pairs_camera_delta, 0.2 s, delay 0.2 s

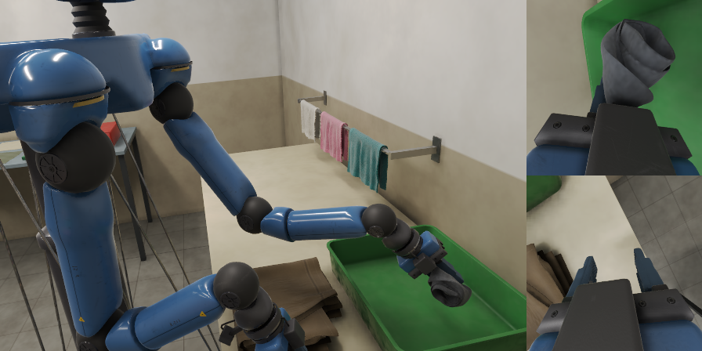R 74 361 685, 53 81 25, -13 36 -92, 60. L 430 238 878, 78 62 10, -60 69 39, 18. Base. Camera 702, -7 -93 -36

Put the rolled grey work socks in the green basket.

R: position x=+0 y=+0 z=+0 | L: position x=+40 y=+40 z=+2 rotation rx=-1.0 ry=+6.5 rz=-3.5 grip=-5 | base forward=+0 left=+0 turn_left=+0.0
